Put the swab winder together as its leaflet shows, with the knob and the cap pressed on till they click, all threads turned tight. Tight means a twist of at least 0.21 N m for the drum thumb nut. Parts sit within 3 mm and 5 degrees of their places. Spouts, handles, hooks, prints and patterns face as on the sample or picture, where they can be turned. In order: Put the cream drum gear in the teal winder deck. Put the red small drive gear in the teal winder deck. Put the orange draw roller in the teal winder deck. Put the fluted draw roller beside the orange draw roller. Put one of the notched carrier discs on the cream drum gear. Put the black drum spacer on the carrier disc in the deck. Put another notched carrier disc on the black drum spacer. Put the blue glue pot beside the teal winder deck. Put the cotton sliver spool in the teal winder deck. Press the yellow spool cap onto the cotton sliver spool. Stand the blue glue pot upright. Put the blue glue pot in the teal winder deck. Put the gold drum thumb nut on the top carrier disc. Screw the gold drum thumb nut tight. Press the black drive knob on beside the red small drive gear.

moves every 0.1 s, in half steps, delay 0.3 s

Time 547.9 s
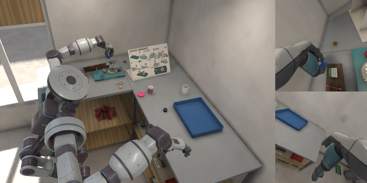C541 R559770425501600500596499528119t521486652i530630654m506630655e444739349 L434824749489599509441501419025t521463653i534418654m508418654e326780665

L483498389497482500500
L483502389498482501500
L483508389498484501500e476500485
L483514389498484501500e480502487
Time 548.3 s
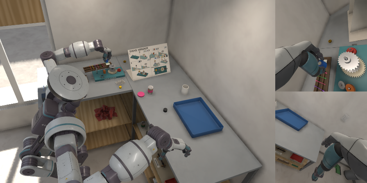C541 R559770425500600500596499528119t521486652i530630654m506630655e444739349 L431821726488599508451502413025t521463653i534418654m508418654e316781660

L484522394498484501500e486504491
L485532401498484501500
L486540420497486502500
L491548446497488502500
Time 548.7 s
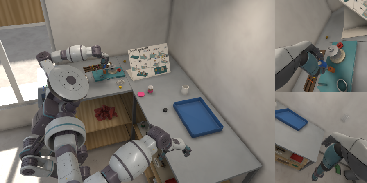C541 R559770425500600500596499528119t521486652i530630654m506630655e444740349 L428822703488599507462502408025t521463653i534418654m508418654e310780657

L497540470
L499522488498496501500
L500506497
hold
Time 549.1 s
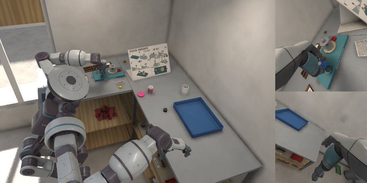C541 R559770425501600500596499528119t521486652i530630654m506630655e444740349 L425830687487599506472502404025t521463653i534418654m508418654e308780655

hold
L499502498497502500500
L499506498493502498500
L497510500492500496500
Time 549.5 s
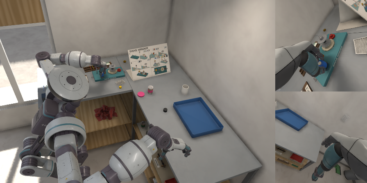C541 R559770425501600500596499528119t521486652i530630654m506630655e444740349 L425832685486599505473501404025t521463653i534418654m508418654e309779656

L499512498
L500512500
L500510500e503506500
L500514500
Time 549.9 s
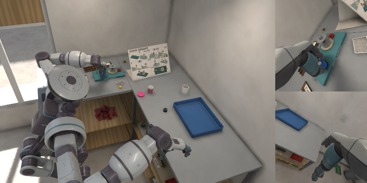C541 R559770425501600500596499528119t521486652i530630654m506630655e444740349 L425834685488599502473498404025t521463653i534418654m508418654e308779655

L500500500
hold
L500500500t502490498i499508498m500507498
hold
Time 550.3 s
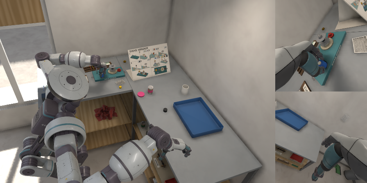C541 R559770425501600500596499528119t521486652i530630654m506630655e444739349 L425835685488599501473498404024t521462653i534417655m508417654e307780655

hold
hold
hold
L500502500
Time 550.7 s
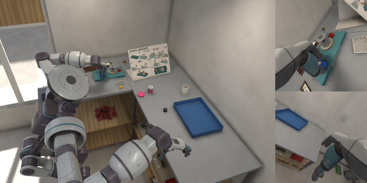C541 R559770425501600500596499528119t521486652i530630654m506630655e444739349 L425835685488599501473498404025t521463653i534418654m509418654e307780655

L499504498
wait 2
L500506500
L500504500
L499500498
L498502497
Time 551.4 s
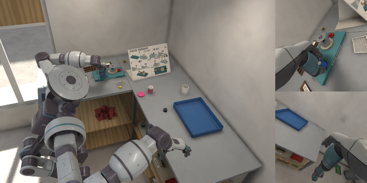C541 R559770425501600500596499528119t521486652i530630654m506630655e444739349 L424835685488599501473498404025t521463653i534418654m509418654e307780655

L499500498
L498498501
L498500501
L498504501
